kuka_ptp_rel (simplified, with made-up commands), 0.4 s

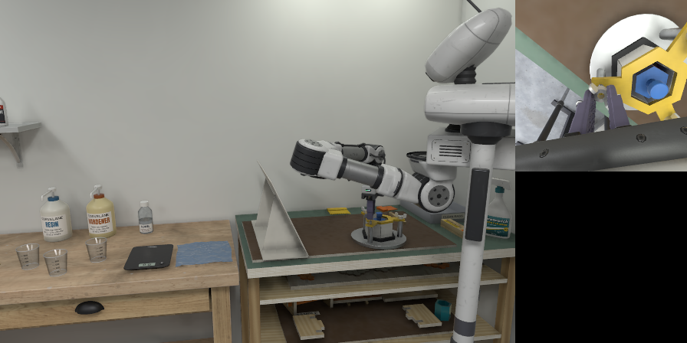R joints -35 106 80 145 -107 -82 -114, 451 -179 954, 0 0 -100, 6 -100 0, 17. Torso joints 630. Base. Camera 89 1214 1416, 50 -84 -21, -86 -51 -3

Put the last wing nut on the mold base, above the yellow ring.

PTP_REL {A1 0.00, A2 -0.23, A3 0.68, A4 0.31, A5 0.70, A6 0.28, A7 -0.20}
GRIP(11.4)
